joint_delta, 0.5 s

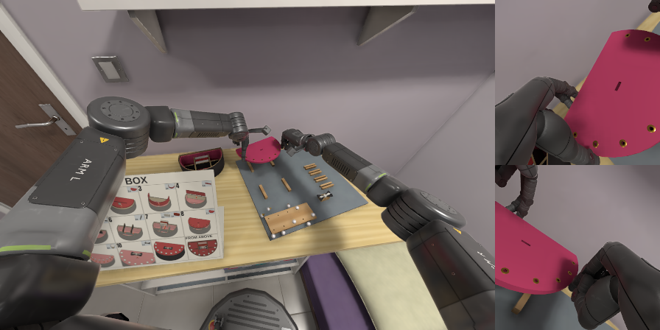R joints 71 19 -72 55 69 -24 -2, 720 -49 109, 35 23 -91, 74 52 42, 0, tips 21 44 80, 17 46 124, 6 44 75, -10 40 66, -22 39 60. L joints 100 19 -120 68 70 -49 71, 662 123 108, 0 0 -100, -99 -11 0, 83, tips 14 6 124, 24 -98 126, 6 -87 125, -10 -42 57, -21 -41 52. Torso joints 283. Base. Head 9 42. Camera 100 13 596, 69 12 -71, 16 -99 -1

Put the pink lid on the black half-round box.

R501499500500502498499500t501501501i499505502m500500500r500500500l500500500 L502500502502501498500484t502490502i501504501m501503499r500499499l501501501 B500500500 E500500
